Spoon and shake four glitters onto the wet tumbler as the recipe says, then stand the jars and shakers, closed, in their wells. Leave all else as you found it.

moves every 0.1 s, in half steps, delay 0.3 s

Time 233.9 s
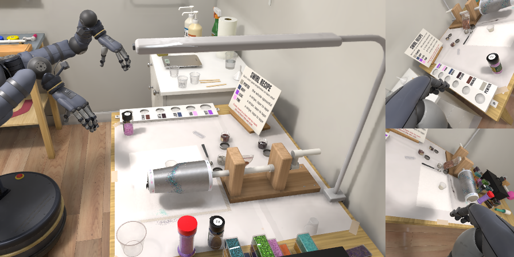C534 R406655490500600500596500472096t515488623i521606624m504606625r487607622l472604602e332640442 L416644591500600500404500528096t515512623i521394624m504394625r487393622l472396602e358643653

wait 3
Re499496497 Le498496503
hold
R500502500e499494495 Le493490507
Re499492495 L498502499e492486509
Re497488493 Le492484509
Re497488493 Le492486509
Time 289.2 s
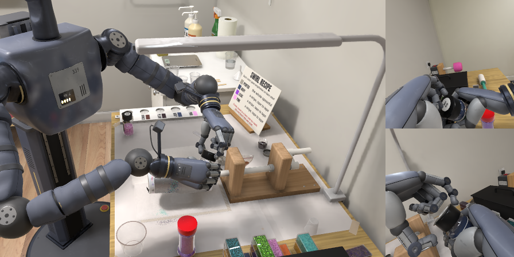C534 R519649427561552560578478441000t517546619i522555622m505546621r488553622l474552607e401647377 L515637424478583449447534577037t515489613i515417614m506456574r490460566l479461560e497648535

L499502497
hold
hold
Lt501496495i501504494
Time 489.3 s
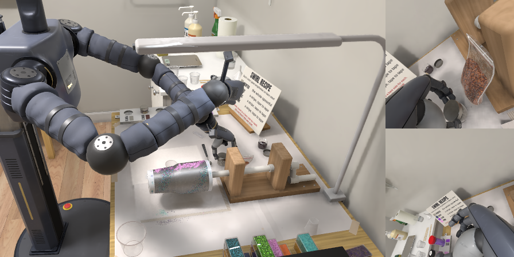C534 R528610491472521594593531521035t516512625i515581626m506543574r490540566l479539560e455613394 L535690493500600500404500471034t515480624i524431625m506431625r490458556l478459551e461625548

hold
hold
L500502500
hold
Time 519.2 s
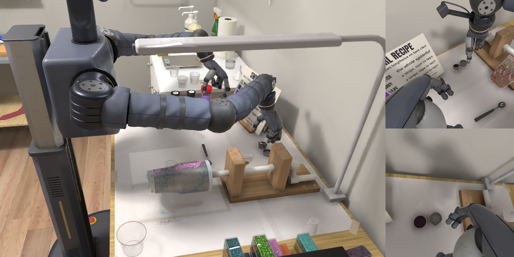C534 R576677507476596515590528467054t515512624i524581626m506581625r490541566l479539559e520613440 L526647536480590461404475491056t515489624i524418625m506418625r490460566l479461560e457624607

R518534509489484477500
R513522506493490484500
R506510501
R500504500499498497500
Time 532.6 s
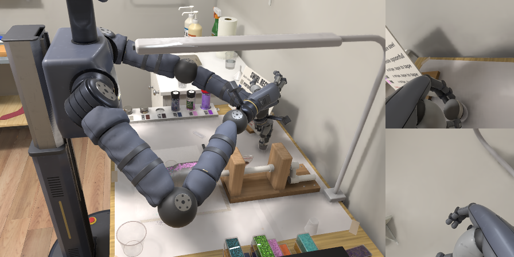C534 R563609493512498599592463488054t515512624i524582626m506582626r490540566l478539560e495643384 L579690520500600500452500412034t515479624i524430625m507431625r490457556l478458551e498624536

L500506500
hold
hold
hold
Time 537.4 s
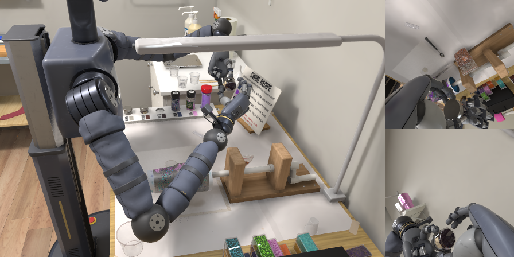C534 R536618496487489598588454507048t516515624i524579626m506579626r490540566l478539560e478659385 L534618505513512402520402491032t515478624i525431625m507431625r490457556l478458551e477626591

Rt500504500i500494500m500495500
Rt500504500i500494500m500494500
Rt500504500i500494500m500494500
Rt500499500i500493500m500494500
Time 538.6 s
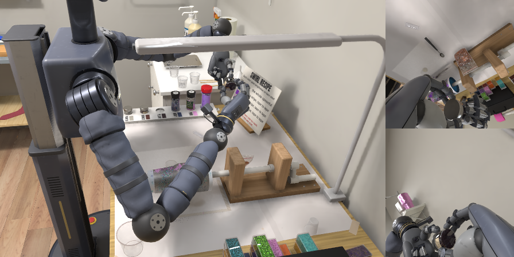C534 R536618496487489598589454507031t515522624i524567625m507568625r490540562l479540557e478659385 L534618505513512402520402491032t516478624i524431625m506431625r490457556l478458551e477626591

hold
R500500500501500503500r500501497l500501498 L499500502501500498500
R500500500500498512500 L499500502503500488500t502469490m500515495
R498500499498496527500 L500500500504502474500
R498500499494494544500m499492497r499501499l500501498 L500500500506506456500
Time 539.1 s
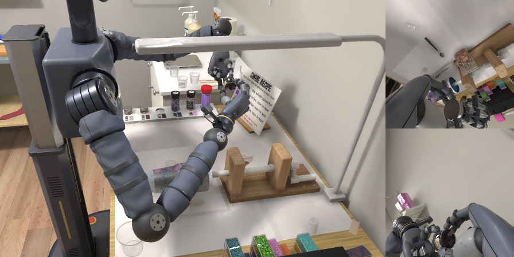C534 R536618496487488598589455507031t515521624i524567625m507568625r491541558l479540554e478659385 L534618505513512402519402491032t516478624i524431625m506431625r490457556l478458551e477626591

R498498499492494556500 L500500500507508443500
R499498502490492562500e544416454 L500500500508508437500
R500500500490492562500r500501499 L500498500508506437500
R500500500490492562500 L502498501508506437500
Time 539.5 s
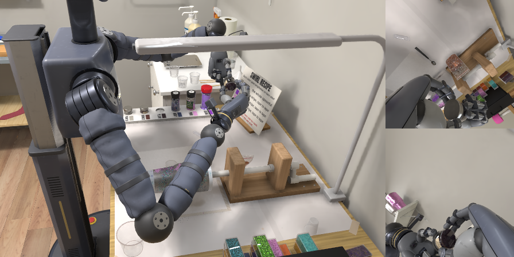C534 R536618496487488598598484511031t514522624i524567625m506568625r490542557l478542551e483651379 L535618505513512402488402487032t515478624i524431625m507431625r490457556l478458551e473628594

R498500499490492562500 L502500501509506440500
R498500499491492558500 L500500500507506443500
R498500499491494553500e527414486 L500500500507506446500
R500498500492494551500 L500500500506506448500
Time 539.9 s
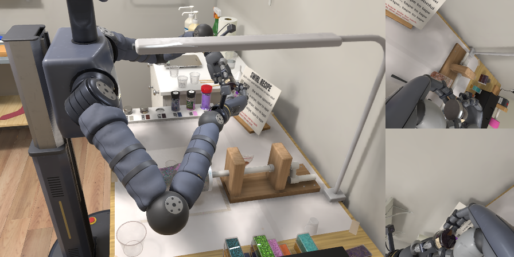C534 R536618496487488598593532517030t514522624i524567625m506568625r490543556l478542551e492631372 L535618505513512402443419482032t515478624i524431625m507431625r490457556l478458551e466632598

R500498500492492551500 L500500500505506449500
R500500500492492551500 L500500500508506449500
R500500500493494554500 L502500501507506446500
R500500500492494559500 L500500500507506443500
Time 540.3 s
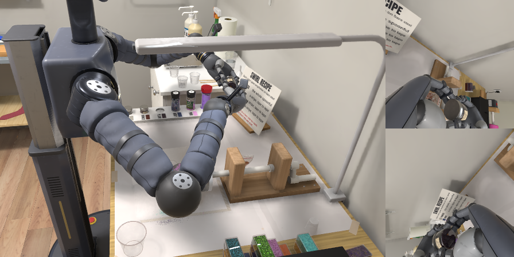C534 R536618496487488598572567518030t514522624i524567625m506568625r490543556l478542551e497615370 L535618505513512402415450483032t515478624i524431625m507431625r490457556l478458551e458638600

R500500500491492560500 L500498500508506441500
R500498500492490563500 L500498500507508439500
R500498500492492563500 L500500500507508439500
R500498500493492561500 L498500499507508439500
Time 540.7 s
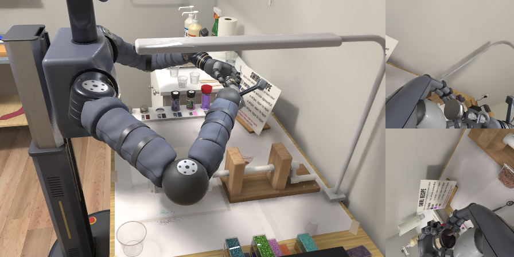C534 R536618496487489598537592515030t514522624i524567625m506568625r490543556l478542551e500611372 L535617505514512402401491485032t515478624i524431625m507431625r490457556l478458551e452643600

R500500500491492560500 L498498499509506440500
R500500500492494559500 L502498501508506441500e525416532
R502498501492494559500 L502498501507506443500
R500500500493492557500 L499500502507508443500
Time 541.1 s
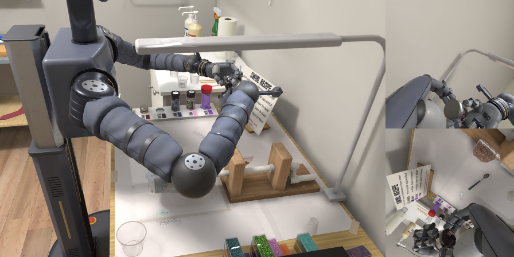C534 R536618496486489598490599510030t514522624i524567625m506568625r490543556l478542551e505611378 L535617504514512402408538492032t515478624i524431625m507431625r490457556l478458551e451637605

R500500500494494552500 L497500501506508448500
R500500500495496539500 L497498501505506461500
R501500498497496524500 L497500501503504476500t495468489m499512495
L498500499502502489500
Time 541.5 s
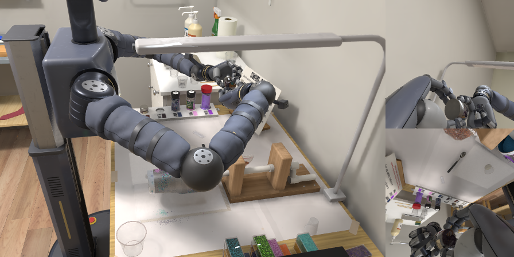C534 R536618496487488598449586504030t509522624i524567625m506569626r490543556l478542551e509612384 L535617505514512402431572499032t521479624i524430625m507433625r490457556l478458551e457627606

Lt492469490
hold
Lt491469490
hold
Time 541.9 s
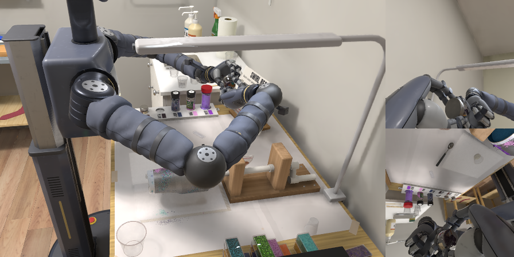C534 R536618496486488598441581501029t507523623i524566625m507570626r490543556l478542551e510613386 L535617504513512402439579501031t522478624i524430625m506433625r490457556l478458551e458627605

Lt490469490
hold
hold
Lt490469489
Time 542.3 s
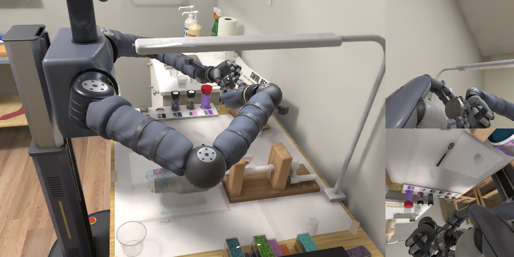C534 R536618496486488598441581501029t507523623i524565625m507570626r490543556l478542551e510613386 L535617504513512402439579501032t521478624i524430625m506432625r490457556l478458551e458627605

hold
Rt509511498i499497499m499493497r500500501l500500501
R498498499t509500500i499507500m499502499r500497503l500500503
Rt509491501i500515500m499510499r500498506l500499505 Lt491470489m501514494
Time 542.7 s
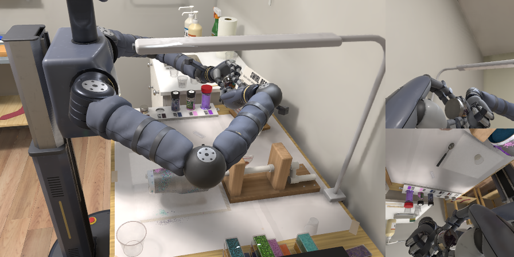C534 R536618496486488598441581501029t506523623i524565625m507570626r490543556l478542551e510613386 L535617504513512402438579501032t519478624i524430625m506432625r490457556l478458551e458627605

Rt507488501i500516501m499510500r500499508l501498506
Ri499511500m500508500l501498505 Lt503471491i498515495m500517493
R500500500499500502500i499504500r500500504 Lt511471492i497513496
Rt500499500 Lt515471492
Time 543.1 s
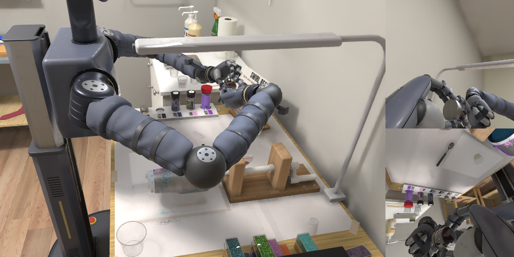C534 R536618496486488598441581502051t515514624i524581625m506581625r490540563l478540557e509613385 L535617505513512402439579501030t501476622i524433625m508429626r490457556l478458551e458627605

Ri500499500l500500501 Lt515472493i497512497m498516494
R500502493 Lt513479496i498509498m498512496
R502502482
R504504470 L498502503501498503500
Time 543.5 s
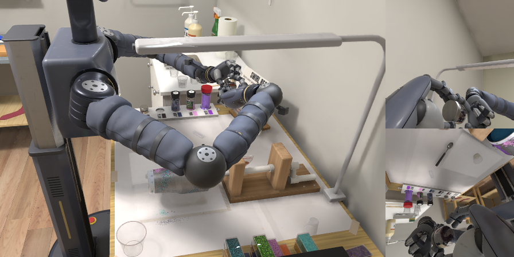C534 R536618496486488598440580501056t515511624i523582625m506582625r490540566l479539559e510613386 L535617505513512402439579501032t509478624i524431625m508430625r490457556l478458551e458627605

R505504461 L496508510504496509500t503476494i498511497
R504504467 L492518521508494521500
R502502482 L487526532512490531500
R500500493 L485532540514486539500t503474493i499513496m499511496
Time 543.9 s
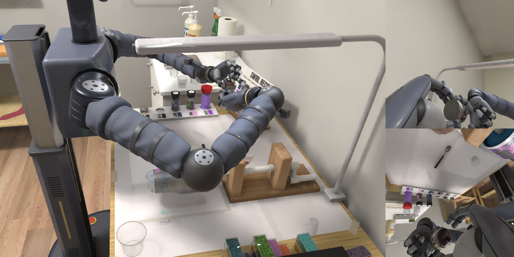C534 R537619490486488598440580501055t515512624i523582625m506582625r490540566l479539560e507613382 L535618506514513402437577501033t514479624i523431626m507431625r490457556l478458551e457627606

L485538544515486544500t503471492i498514496m499513496
L486540546517486548500t504469490i498516495m499514494
L487538544517484548500t504468489m500515494
L486538543517484545500t504468490
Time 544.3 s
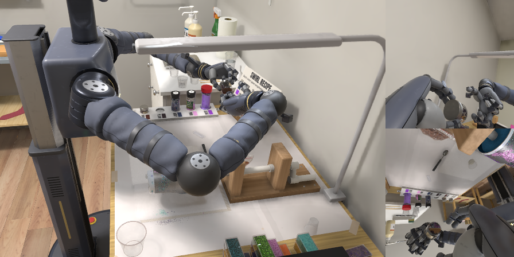C534 R537619488486488598440580501055t515512624i523582625m506582625r490540566l479539560e506613380 L532627515517530406415552501032t514479624i523431625m506431625r490457556l478458551e446621613

L486540543517486545500
L487540544518486546500
L489540545518484546500e491434506
L489540545518484546500
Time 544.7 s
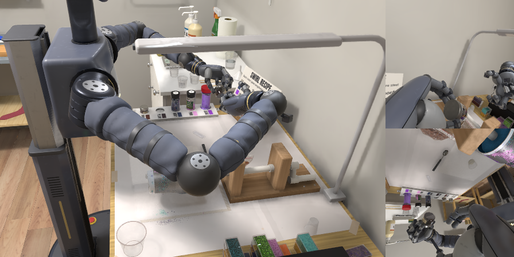C534 R537619488486488598440580501055t515512624i523582625m506582625r490540566l479539560e506613380 L529636525514547413402519494032t514479624i524431625m507431625r490457556l478458551e440608618

L486538543516486547500
L479530546514482546500
L471522548515478544500
L459510548514476542500
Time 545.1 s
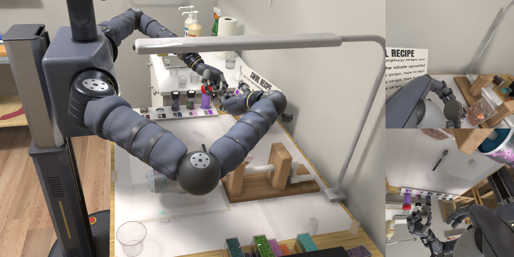C534 R537619487486488598440580501055t515512624i523582625m506582625r490540566l479539560e506613380 L526645534506560420402489484032t514479624i524431625m507431625r490457556l478458551e438597618

L449498549513472541500
L444492550511470540500t505468489m499514495
L443492552511470540500
L443492552511468540500
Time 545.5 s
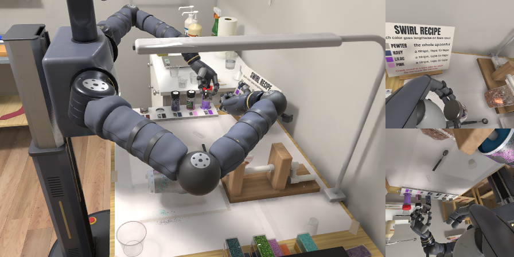C534 R537619487486488598440580501055t515512624i523582625m506582625r490540566l479539560e506613380 L515648547499569427418458461032t514479624i524431625m507431625r490457556l478458551e431595620

L444490550511468540500
L445490551510468541500
R500500500 L444492553512468542500
L444492553513470541500
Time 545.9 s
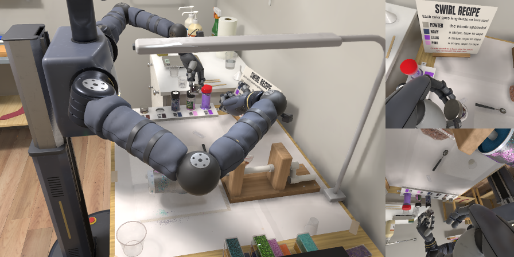C534 R537619488486488598440580501055t515512624i523582625m506582625r490540566l479539560e506613380 L502646558495573432445441440032t516478624i524431625m506431625r490457556l478458551e423594620

L445492551511470540500
L447502548513466536500
L451512542517466529500
L459530533522464521500
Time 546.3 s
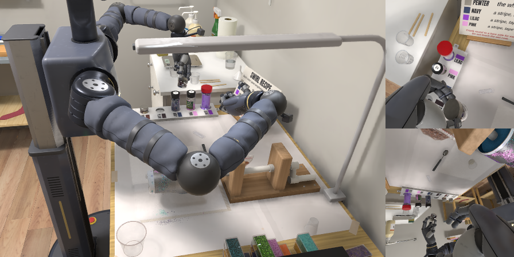C534 R537619488486488598440580501055t515512624i523582625m506582625r490540566l479539560e506613380 L489645570488576436481435426032t516478624i524430625m506431625r490457556l478458551e419594621

L465548523528462515500
L466558517531462510500
L470560514533462508500
L471562513534460506500t502469490i497517495e527498498
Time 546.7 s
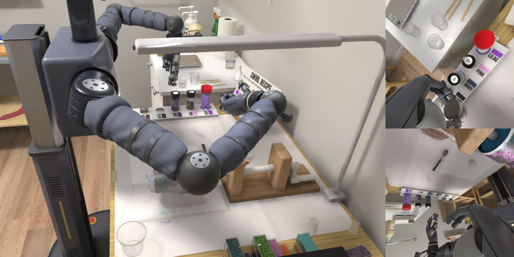C534 R537619488486488598440580501055t515512624i523582625m506582625r490540566l479539560e506613380 L480653577493585448513449415032t516478624i524430625m506431625r490457556l478458551e417596621

L471564513534460506500e540494496
L471564513534460506500
L471564513534462506500
L471562513534462506500
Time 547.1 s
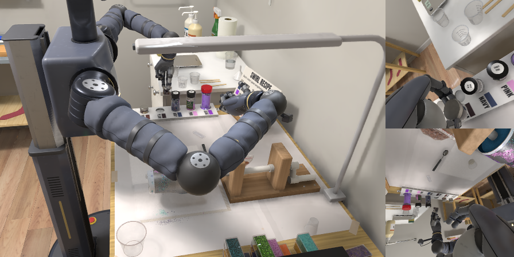C534 R537619488486488598440580501055t515512624i523582625m506582625r490540566l479539560e506613380 L475666580500595467538470412032t516478624i523430625m506431625r490457556l478458551e423596621

L474558512531464507500
L480546509523472505500
L487530506517480503500
L492514502509490501500
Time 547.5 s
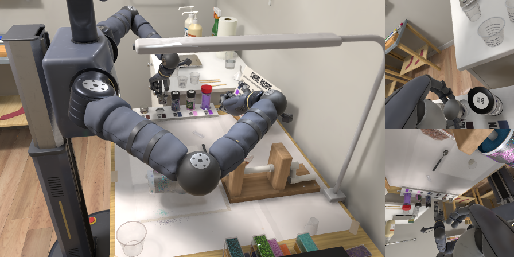C534 R537619488486488598440580501055t515512624i523582625m506582625r490540566l479539560e506613380 L468681585501600494564495424032t515478624i523430625m506431625r490457556l478458551e435598619

L497504501
hold
hold
Lt501469490
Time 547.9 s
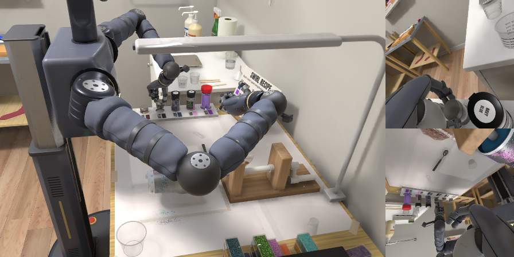C534 R537619488486488598440580501055t515512624i523582625m506582625r490540566l479539560e506613380 L467684585500600500569500428032t515478624i523430625m506431625r490457556l478458551e439600618

hold
hold
L499504497501498503500
L500510496501498505500
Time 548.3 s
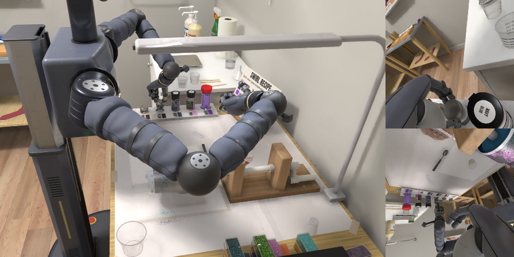C534 R537619488486488598440580501055t515512624i523582625m506582625r490540566l479539560e506613380 L467684585500600500569500428032t514478624i523430625m506431625r490457556l478458551e439600618

L502512497502500508500
L501510498
L500510500
L498510499
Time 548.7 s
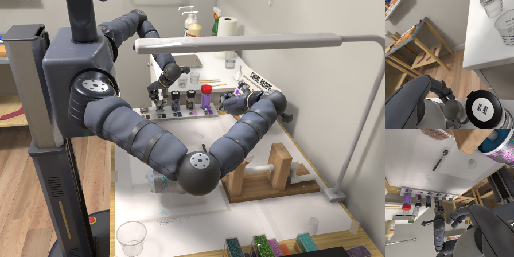C534 R537619488486488598440580501055t515512624i523582625m506582625r490540566l479539560e506613380 L467686585496600501570503428032t514478624i523430625m506431625r490457556l478458551e443601617

L498510499499500502500
L500512500
L501512498
L499512497
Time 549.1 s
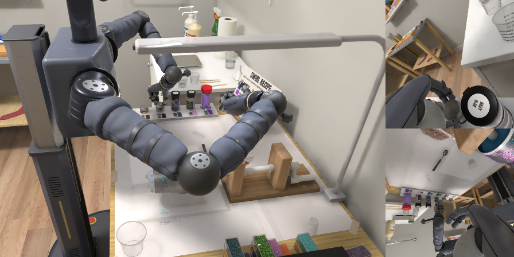C534 R537619488486488598440580501055t515512624i523582625m506582625r490540566l479539560e506613380 L467688585495600501570504428032t514478624i523430625m506431625r490457556l478458551e444601617

L497510498500500500500
L498498499
L497496498
hold
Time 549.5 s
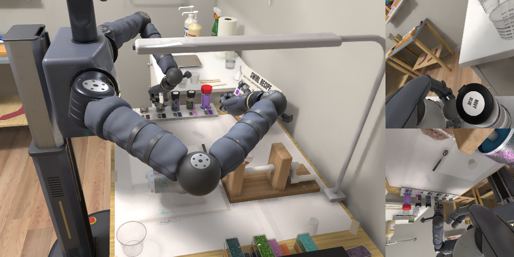C534 R537619487486488598440580501055t515512624i523582625m506582625r490540566l479539560e506613380 L467689585495600501569504428032t514478624i523430625m506432625r490457556l478458551e445602616

hold
hold
hold
L498502499t501482496i499510498m500508498
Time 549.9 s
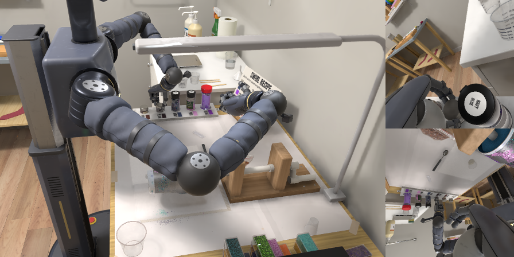C534 R537619488486488598440580501055t515512624i523582625m506582625r490540566l479539560e506613380 L467689585495600501569504428032t514478624i523430625m506431625r490457556l478458551e445602616

Lt500498500i500501500m500501500
Lt500501500i500499500m500499500
Lt500502500i500497500m500497500
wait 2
Li499500500
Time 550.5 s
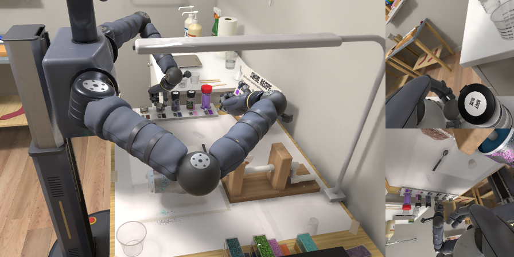C534 R537619488486488598440580501055t515512624i523582625m506582625r490540566l479539560e506613380 L467689585495600501569504428038t514481624i523428626m506429625r490457556l478458551e445602616

Li500501500r500501502l500501501
hold
Ll500500501
hold
